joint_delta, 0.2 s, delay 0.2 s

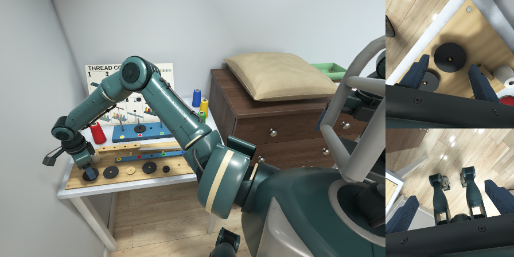R joints 123 19 -87 100 -57 97 -97, 352 -21 1064, 0 0 -100, 0 -100 0, 110. L joints 151 58 82 83 47 53 32, -23 705 810, 1 0 -100, 34 94 0, 66. Torso joints 283. Base. Camera -216 168 1417, 66 35 -66, 50 -87 4

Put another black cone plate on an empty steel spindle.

L498510514501502479495500 B500500500
